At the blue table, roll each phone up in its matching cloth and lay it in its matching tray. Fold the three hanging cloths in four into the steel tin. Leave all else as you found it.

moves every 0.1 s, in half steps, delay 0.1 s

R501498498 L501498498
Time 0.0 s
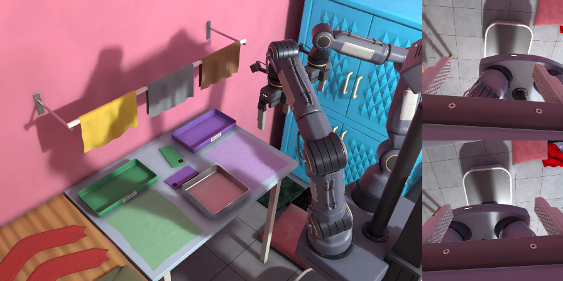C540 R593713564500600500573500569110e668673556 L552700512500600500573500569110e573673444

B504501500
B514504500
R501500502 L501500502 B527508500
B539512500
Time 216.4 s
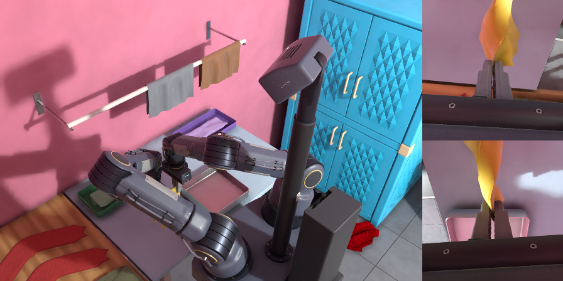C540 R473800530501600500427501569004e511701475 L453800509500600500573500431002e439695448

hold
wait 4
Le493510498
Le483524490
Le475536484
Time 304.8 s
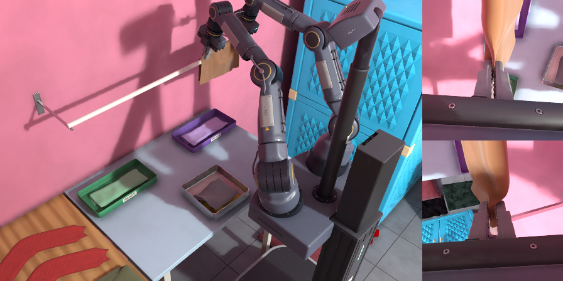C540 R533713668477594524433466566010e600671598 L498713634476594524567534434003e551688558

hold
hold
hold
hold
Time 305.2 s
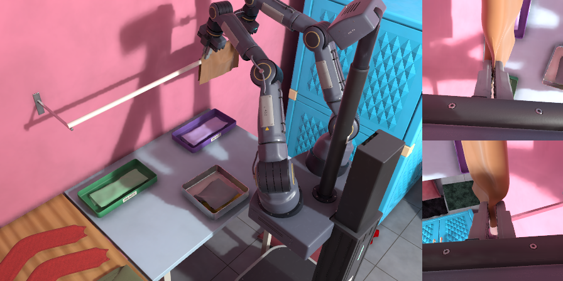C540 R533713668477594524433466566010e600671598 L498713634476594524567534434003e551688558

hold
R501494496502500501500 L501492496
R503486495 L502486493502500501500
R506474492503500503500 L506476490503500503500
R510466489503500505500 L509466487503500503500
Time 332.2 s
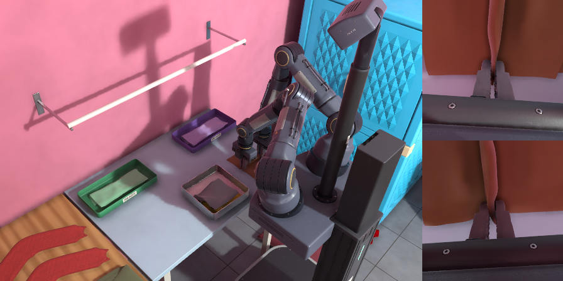C540 R564837620500600500433500574007e581701617 L543837600500600500566500425004e584718569

R503472497 L499470496
R501466498500500500495 L499466496
R499464498 L499464498
R501462498 L499464498
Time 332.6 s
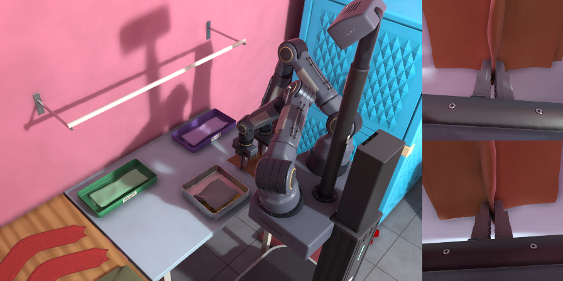C540 R565830620500600500433500575005e585695617 L543830600500600500566500425004e585713567

R499458498 L499460498
R498456499 L498458499500498500500
R496452501 L494452500
R494450502502502499500 L492450502
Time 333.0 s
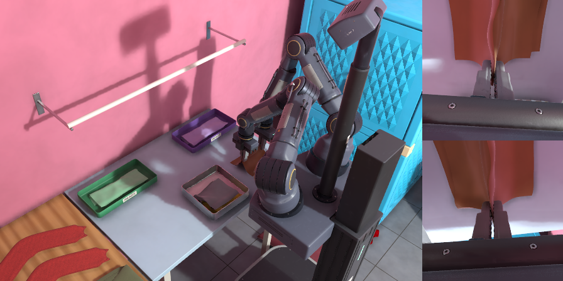C540 R565821620500600500433500574003e592688615 L542821600500600500567500426004e586707564

R490450503 L490448503
R487450506502500501500 L486450504501500502500
R483452507 L483454507
R481460507 L481462507
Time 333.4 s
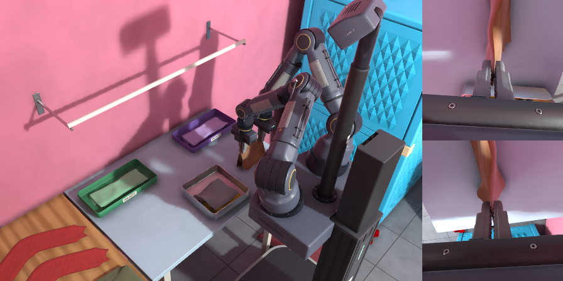C540 R562810621499600501434498575003e599681613 L540810602499600501567501426004e587702561

R472468510502500501500 L471468508502500501500
R459472511 L459472511
R443474511503498503500 L443474511503500503500
R431478512503498503500 L432476510503500503500
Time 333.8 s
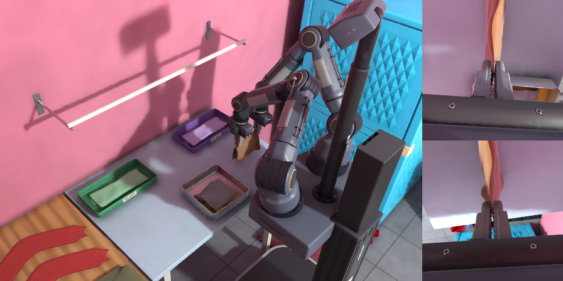C540 R555803624498600502434497575003e599681612 L532803604499600502567502426004e582700562

R427480507505500503500 L427480507503498503500
R424482502 L424484502503498503500
R431488496503500503500 L430490494505500503500
R439496489503498503500 L439494487
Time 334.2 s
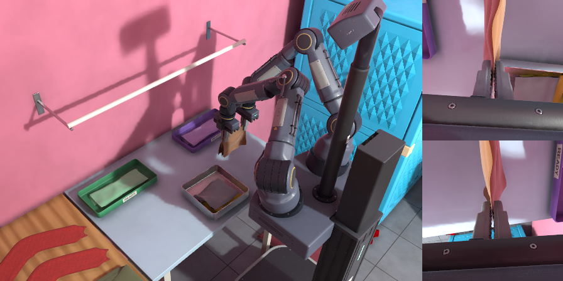C540 R539800626496600505433494574003e592684610 L517800606496600504567505426004e572699564

R441500480 L441498480503500503500
R439502475502500501500 L439504475
R440506468503500503500 L440508468503500503500
R439508464503500503500 L439508464
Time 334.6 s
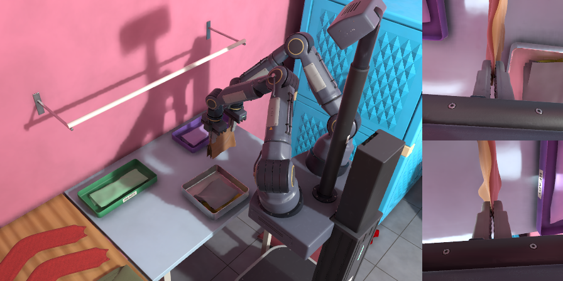C540 R526800622495600506433492574003e583687607 L503800601495600506567508426004e563699565

R440510462 L440508462
R444510461502500501500 L444510461502500501500
R448510460 L448512460
R454510458 L453510457
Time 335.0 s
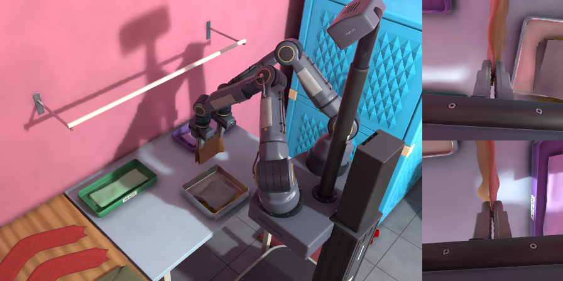C540 R513802614494600508433490574003e574692602 L490802594494600508567510426004e552698565

R458510459 L456510458
R459510461 L460510459
R461512461 L462510458
R462512458 L462510458
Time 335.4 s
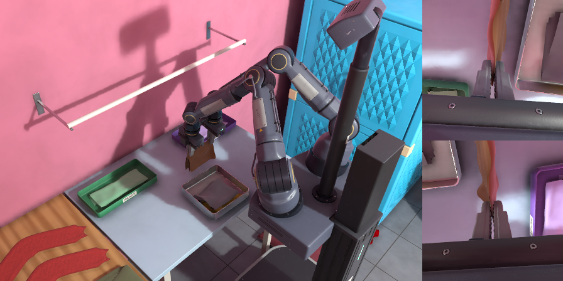C540 R503805605494599508433490574003e566697597 L481805585494600508567510426004e543698564

R467510463 L466510464
R473510468 L473510470
R484506479 L484506479
R492502486 L490504486
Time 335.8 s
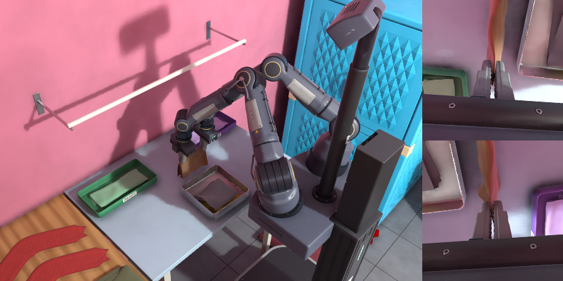C540 R496808598494599508433490574003e562701592 L474808577494599508567510426004e537698563

R496500493501500502500 L496500493
R499500498
hold
hold
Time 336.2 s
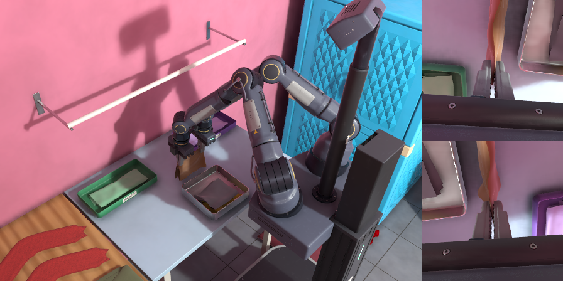C540 R495808596493599508433489574003e561702592 L473808576494599508567510426004e536698563

hold
hold
R504498501 L504498501
hold
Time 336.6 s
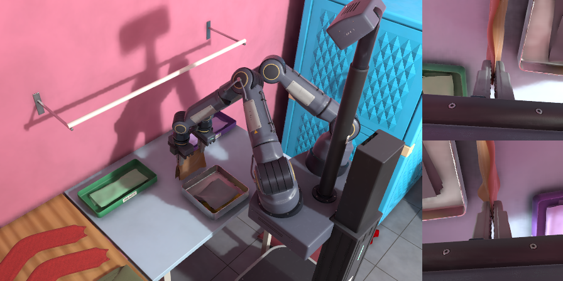C540 R495808596493599508433489574003e561702592 L473808576494599508567510426004e536698563

hold
hold
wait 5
Le484490488
Le468476473
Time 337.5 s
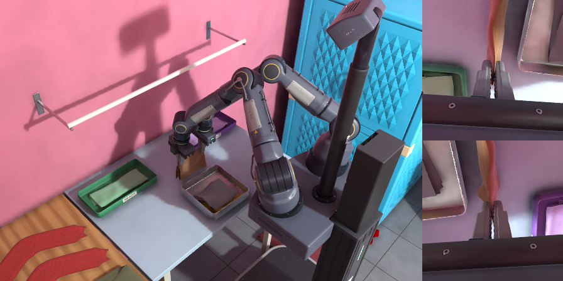C540 R495808597493599508433489574003e562702592 L473808576494600508567510426004e535697562

Le462472467
Le460474465
Le460478465
L502498499e465484468
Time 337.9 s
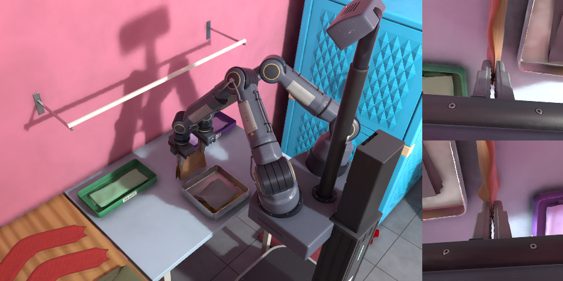C540 R495808597493599508433489574003e562701592 L473808576494599508567510426004e527691554

Le478492481
hold
hold
hold
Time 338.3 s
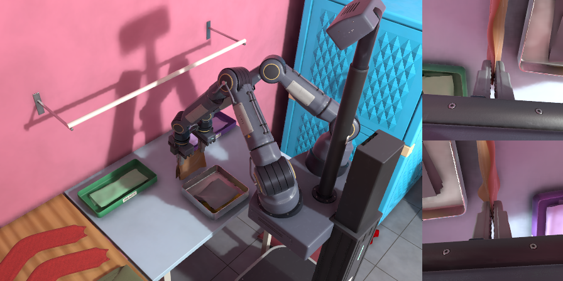C540 R495808597493599508433489574003e562702592 L473808576493599508567510426004e524690551

R505500495 L507500494
R510502489 L512502491
R518506483502500501500 L518506483501500502500e512498505
R526510474503500503500 L524508475503500503500e513494501
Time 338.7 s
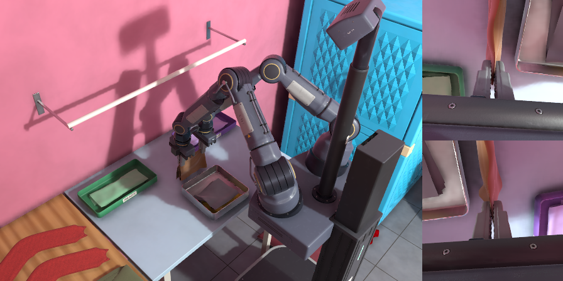C540 R497809595493599508433489574003e562700591 L475809575493599508567511426004e525689551

R533510467503500503500 L533510468503500503500e504488491
R534510464503500503500 L534510466503500503500
R535512462505500503500 L536512464503500505500
R534512464505500505500 L534512464505500505500
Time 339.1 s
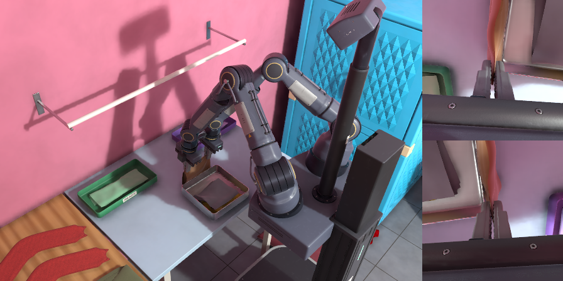C540 R504812587490599511434485573003e563696585 L482812567490599510566514427004e525686548

R534510464505500505500 L534510464507500504500
R534508466505500505500 L534508464505500505500
R533510467508500506500 L534510466506500507500
R531510469508500506500 L531510469506500507500
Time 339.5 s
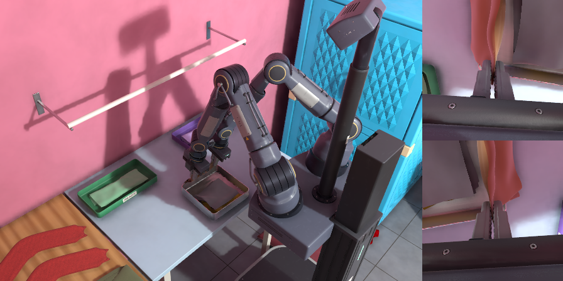C540 R510814580486598516434479573003e563692575 L489814560486598515566521427004e518682539

R529512470505500505500 L529512468505500505500
R527512470505500505500 L527514470505500505500
R526514472505500505500 L526514472505500505500
R526516474505500505500 L526514474505500505500e447524456
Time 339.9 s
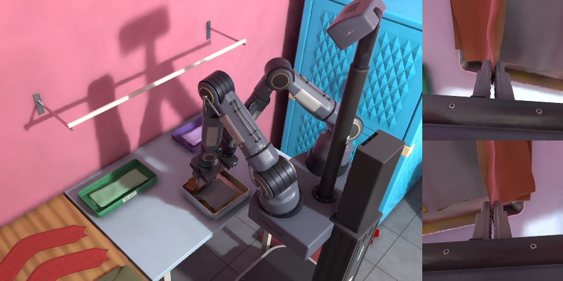C540 R516817573483596520435474572003e562691562 L494817553482597519565526428004e505684527

R525516477506500507500 L525514477507500504500e451528463
R523516477506500507500 L523516479507500504500e449534464
R523516477507500504500 L523516479505500505500e449540464
R522516480507500504500 L522516480505500505500
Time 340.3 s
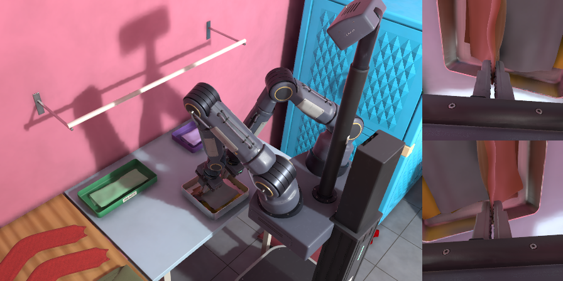C540 R521821568479595524436468570003e563693547 L499821548479595523564531430004e494691519

R520516482506500507500 L520516480506500507500e455546472
R520516482506500507500 L520516482506500507500e457550472
R517514485505500505500 L517514485505500505500e465544478
R513512488505500503500 L513512488505500503500e476536488
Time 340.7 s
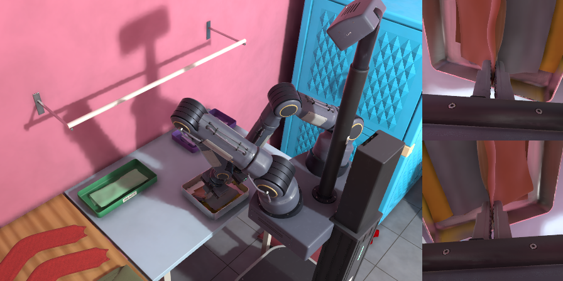C540 R524825564475593528438462569003e564698532 L503824544475593527563537431004e486700513

R511508493503500503500 L513508493e482528488
R509506496 L507504496502500501500e486522485
Le494512491
L502500499
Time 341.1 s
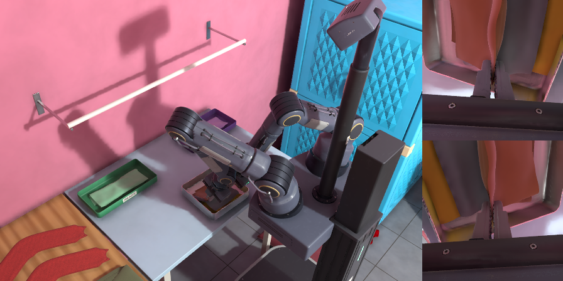C540 R526826563474592529438461568003e565700527 L504826543474592529562539432004e483705511

R502498499
hold
R502498499500500500513 L504498499501500502511
hold
hold
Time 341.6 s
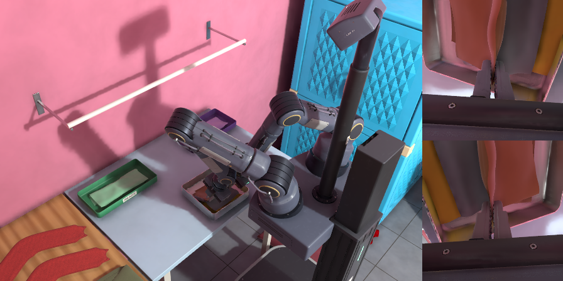C540 R526826563474592529438461568003e565700528 L504826543474592529562539432013e482705511

hold
hold
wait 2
R502500499 L502500499
R502502499 L502502499
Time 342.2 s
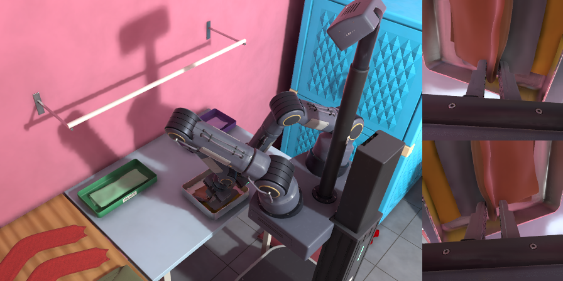C540 R526826563474592529438461568016e565700527 L504826543474592529562539432015e482705511

R503504497 L503504497498500499500
R505504495498500499500 L505504495
R509502494495500497500 L509502494495500497500
R512498491494500493500 L512498491495500495500
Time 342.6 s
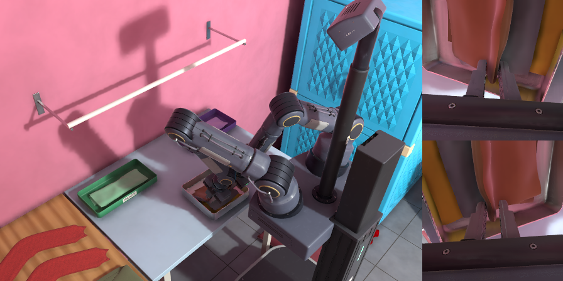C540 R526827563475593528438462569016e565700529 L504827543474593528562538431015e482706512

R517496487489500490500 L515494488492500492500
R516492483487500489503 L518492483487500489503
R517488485487500489500 L516488483484500488500
R515482486487500489507 L515482486484500488508
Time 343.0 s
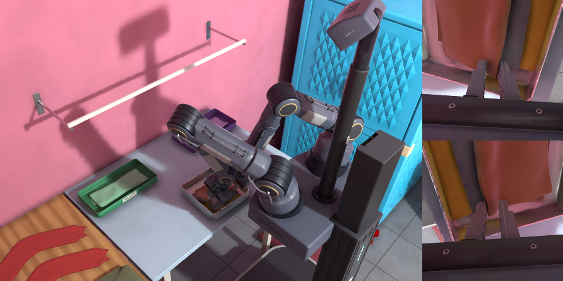C540 R529826560482596521436472571016e563694542 L507826540481596520564528429015e487699514

R512474491487500489500 L510474491487500489500
R506464498489498489511 L505466497489500490518
R502454508489498490500 L498456501490500492500
R497448513492500494510 L493450504492500492511
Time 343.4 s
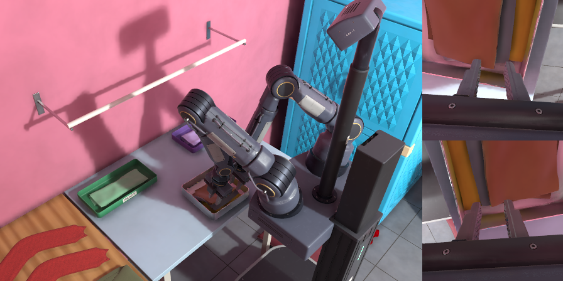C540 R530820558490599512433484573034e565688560 L509820538489599511566516427033e499685518

R496454518495500495500 L489454507494498493500
R498462515 L488462509497498497500
R498468515498498499500 L487466512
R496464518497498497512 L484462510498500501511
